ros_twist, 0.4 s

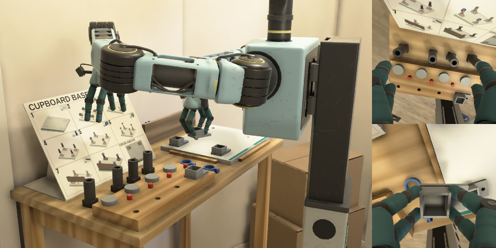R 360 -201 83, 0 0 -100, -49 -87 0, 34, tips 19 -23 130, 19 27 131, -19 26 131, -19 -24 131. L 513 123 208, 0 0 -100, 0 -100 0, 112, tips 19 66 131, 19 -66 131, -19 -66 131, -19 66 131. Base. Camera -163 1160 512, 37 -89 -27, -92 -38 0

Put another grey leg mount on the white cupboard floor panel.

right_twist: {linear: {x: 0.008, y: -0.031, z: 0.001}, angular: {x: 0.00, y: 0.00, z: -0.22}}
right_gripper: {position: 0.019}
right_thumb: {thumb_x: 0.000, thumb_y: 0.000, thumb_z: 0.000}
right_index: {index_x: 0.000, index_y: 0.000, index_z: 0.000}
right_middle: {middle_x: 0.000, middle_y: 0.000, middle_z: 0.000}
right_ring: {ring_x: 0.000, ring_y: 0.000, ring_z: 0.000}
left_twist: {linear: {x: 0.000, y: 0.000, z: 0.000}, angular: {x: 0.00, y: 0.00, z: 0.00}}
left_gripper: {position: 0.112}
left_thumb: {thumb_x: 0.000, thumb_y: 0.000, thumb_z: 0.000}
left_index: {index_x: 0.000, index_y: 0.000, index_z: 0.000}
left_middle: {middle_x: 0.000, middle_y: 0.000, middle_z: 0.000}
left_ring: {ring_x: 0.000, ring_y: 0.000, ring_z: 0.000}
cmd_vel: {linear: {x: 0.000, y: 0.000}, angular: {z: 0.000}}
